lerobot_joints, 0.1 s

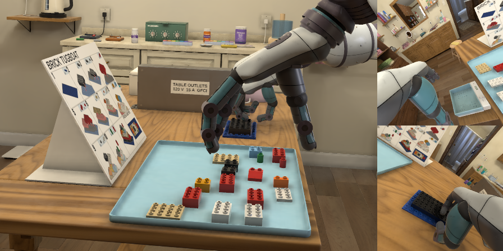R joints 138 76 -109 112 67 -49 38, 738 -411 27, 3 1 -100, 99 11 3, 11, tips 24 35 133, 26 80 136, 9 54 93. L joints 103 98 -49 123 76 -78 46, 580 543 215, 0 0 -100, -94 -33 0, 119, tips 22 14 152, 30 -130 154, 6 -130 154. Torso joints 282. Base. Camera 458 1436 438, 24 -94 -23, -97 -26 4
{"right_j1.pos": 138.1, "right_j2.pos": 76.4, "right_j3.pos": -109.5, "right_j4.pos": 111.8, "right_j5.pos": 67.1, "right_j6.pos": -49.1, "right_j7.pos": 38.3, "right_grip.pos": 9, "right_thumb_x.pos": 24.2, "right_thumb_y.pos": 35.5, "right_thumb_z.pos": 133.2, "right_index_x.pos": 25.9, "right_index_y.pos": 79.5, "right_index_z.pos": 135.7, "right_middle_x.pos": 8.6, "right_middle_y.pos": 54.1, "right_middle_z.pos": 92.6, "left_j1.pos": 103.5, "left_j2.pos": 98.1, "left_j3.pos": -49.4, "left_j4.pos": 122.7, "left_j5.pos": 76.4, "left_j6.pos": -77.6, "left_j7.pos": 46.2, "left_grip.pos": 100, "left_thumb_x.pos": 21.5, "left_thumb_y.pos": 13.6, "left_thumb_z.pos": 151.9, "left_index_x.pos": 29.9, "left_index_y.pos": -129.6, "left_index_z.pos": 153.6, "left_middle_x.pos": 5.8, "left_middle_y.pos": -130.1, "left_middle_z.pos": 154.5, "t1.pos": 282.1, "forward.pos": 0.0, "left.pos": 0.0, "turn_left.pos": 0.0}

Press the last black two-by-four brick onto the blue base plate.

{"right_j1.pos": 138.0, "right_j2.pos": 75.9, "right_j3.pos": -109.4, "right_j4.pos": 111.1, "right_j5.pos": 68.8, "right_j6.pos": -50.3, "right_j7.pos": 37.1, "right_grip.pos": 11, "right_thumb_x.pos": 24.4, "right_thumb_y.pos": 34.8, "right_thumb_z.pos": 133.2, "right_index_x.pos": 24.5, "right_index_y.pos": 84.7, "right_index_z.pos": 141.1, "right_middle_x.pos": 8.6, "right_middle_y.pos": 54.3, "right_middle_z.pos": 92.2, "left_j1.pos": 103.5, "left_j2.pos": 97.9, "left_j3.pos": -49.3, "left_j4.pos": 122.6, "left_j5.pos": 76.3, "left_j6.pos": -77.9, "left_j7.pos": 46.3, "left_grip.pos": 100, "left_thumb_x.pos": 21.6, "left_thumb_y.pos": 13.6, "left_thumb_z.pos": 151.9, "left_index_x.pos": 29.9, "left_index_y.pos": -129.6, "left_index_z.pos": 153.6, "left_middle_x.pos": 5.8, "left_middle_y.pos": -130.1, "left_middle_z.pos": 154.5, "t1.pos": 281.7, "forward.pos": 0.1, "left.pos": 0.0, "turn_left.pos": 0.0}
